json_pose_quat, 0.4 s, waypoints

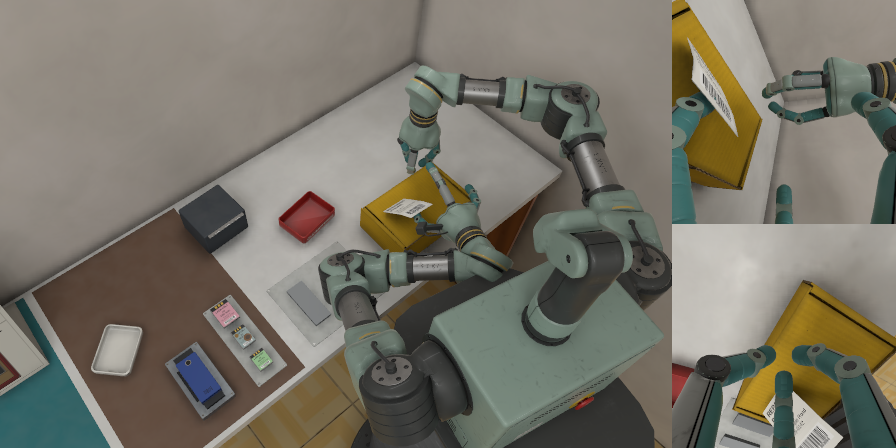R 572 -167 138, 0 0 -100, -98 -22 0, 19, tips 0 -18 147, 15 9 147, -15 9 146. L 445 -146 186, 95 -19 -23, 28 27 92, 134, tips 0 75 146, 65 -38 146, -65 -37 147. Base. Camera -135 411 1195, 50 -26 -83, -45 -89 0
{"right": {"position": [0.572, -0.167, 0.138], "rotation": [0.000, -0.780, 0.625, 0.000], "gripper": 0.019, "thumb": [0.000, -0.018, 0.147], "index": [0.015, 0.009, 0.147], "middle": [-0.015, 0.009, 0.146]}, "left": {"position": [0.445, -0.146, 0.186], "rotation": [0.537, 0.519, 0.588, 0.310], "gripper": 0.134, "thumb": [0.000, 0.075, 0.146], "index": [0.065, -0.038, 0.146], "middle": [-0.065, -0.037, 0.147]}, "base": [0.000, 0.000, 0.000]}

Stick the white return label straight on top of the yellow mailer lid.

{"right": {"gripper": 0.020}, "left": {"position": [0.462, -0.175, 0.188], "rotation": [0.562, 0.489, 0.580, 0.330], "thumb": [0.000, 0.075, 0.147], "index": [0.066, -0.038, 0.146], "middle": [-0.064, -0.037, 0.147]}}
